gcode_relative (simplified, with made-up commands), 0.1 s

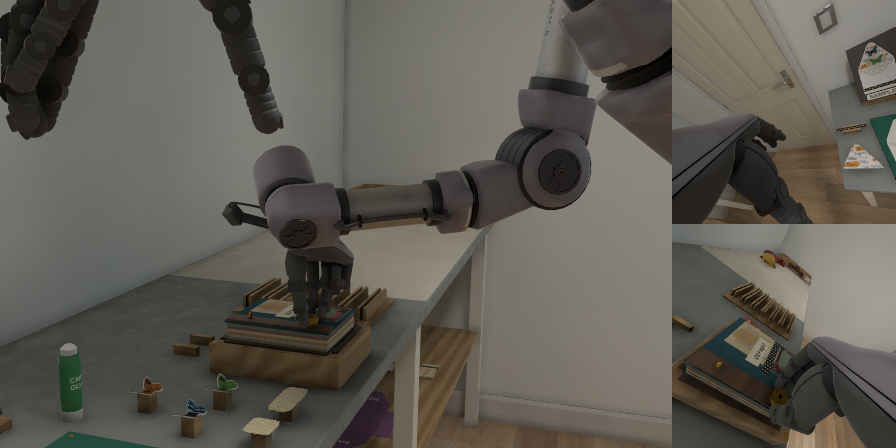R 341 -374 96, 0 0 -100, -58 -82 0, 20, tips 14 26 125, 22 62 126, 5 59 125, -12 43 55, -28 40 51. L 527 210 393, 0 -1 -100, -100 0 0, 96, tips 15 12 123, 26 -105 124, 5 -106 125, -16 -106 122, -40 -102 103. Base. Camera 515 620 407, -20 -96 -18, -98 20 1

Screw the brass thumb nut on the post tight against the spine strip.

T1 G91 G1 X0.4 Y-0.6 Z0.2 A0.0 B0.0 C11.2 S23.6
T1 M100 (thumb) 0.3 -2.6 1.0
T1 M100 (index) 0.0 2.1 0.9
T1 M100 (middle) 0.0 3.2 0.4
